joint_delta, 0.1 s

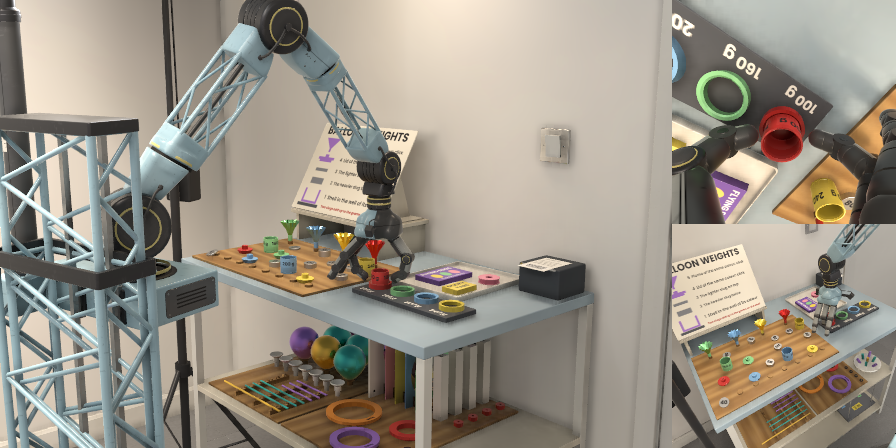R joints 34 33 17 110 -15 38 -113, 638 -221 39, 1 0 -100, -26 97 0, 58, tips 0 -42 164, 30 115 165, 0 39 165, -30 115 165. Torso joints 452. Camera -1037 -1296 584, 79 57 -20, 58 -81 -1

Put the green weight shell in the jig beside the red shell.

R500499501500500501500496t500502498i500509493m500499500r500509493
